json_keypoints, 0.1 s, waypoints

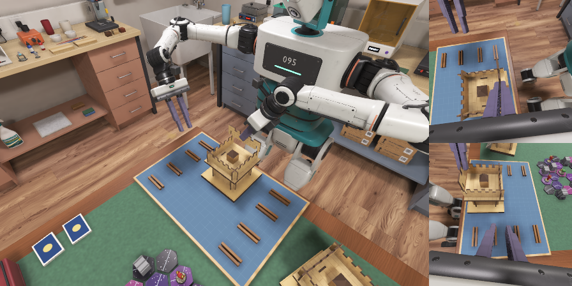R 450 -211 183, 10 54 -84, 98 -18 0, 24. L 346 -10 191, 0 -47 -89, -100 0 0, 3. Base. Camera 833 324 730, -51 -50 -70, -69 72 -2
{"right": {"points": [438.3, -275.7, 283.5, 428.6, -207.1, 183.0, 472.4, -215.1, 183.2]}, "left": {"points": [346.5, 45.6, 296.9, 334.7, -10.2, 190.7, 358.2, -10.3, 190.7]}, "base": [0.0, 0.0, 0.000]}

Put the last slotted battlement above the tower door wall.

{"right": {"points": [439.1, -275.2, 283.9, 428.6, -207.1, 183.2, 472.4, -214.7, 183.3]}, "left": {"points": [345.8, 47.0, 294.5, 336.4, -9.6, 188.7, 356.4, -9.6, 188.7]}, "base": [-0.1, -0.1, 0.000]}
